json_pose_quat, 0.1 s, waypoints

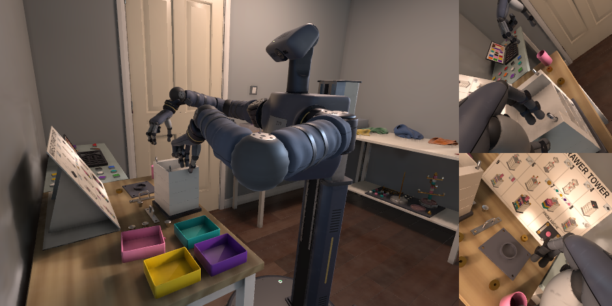R 481 -372 190, 0 0 -100, 85 53 0, 63, tips 15 8 124, 24 86 125, 6 86 125, -10 40 66, -21 39 60. L 411 -39 172, 8 -14 -99, -34 93 -16, 26, tips 15 -26 124, 24 -66 125, 6 -67 125, -10 -42 58, -22 -41 53. Base. Camera 517 762 437, -29 -92 -26, -96 29 3
{"right": {"position": [0.481, -0.372, 0.190], "rotation": [0.001, -0.485, -0.874, 0.000], "gripper": 0.063, "thumb": [0.015, 0.008, 0.124], "index": [0.024, 0.086, 0.125], "middle": [0.006, 0.086, 0.125], "ring": [-0.010, 0.040, 0.066], "little": [-0.021, 0.039, 0.060]}, "left": {"position": [0.411, -0.039, 0.172], "rotation": [0.027, -0.175, 0.981, -0.077], "gripper": 0.026, "thumb": [0.015, -0.026, 0.124], "index": [0.024, -0.066, 0.125], "middle": [0.006, -0.067, 0.125], "ring": [-0.010, -0.042, 0.058], "little": [-0.022, -0.041, 0.053]}, "base": [0.000, 0.000, 0.000]}

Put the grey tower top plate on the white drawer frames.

{"right": {"position": [0.505, -0.346, 0.156], "rotation": [0.001, -0.411, -0.912, 0.000], "little": [-0.021, 0.039, 0.059]}, "left": {"position": [0.411, -0.026, 0.210], "rotation": [0.027, -0.175, 0.981, -0.076], "index": [0.024, -0.067, 0.125], "middle": [0.006, -0.068, 0.125], "ring": [-0.010, -0.041, 0.062], "little": [-0.022, -0.040, 0.057]}}
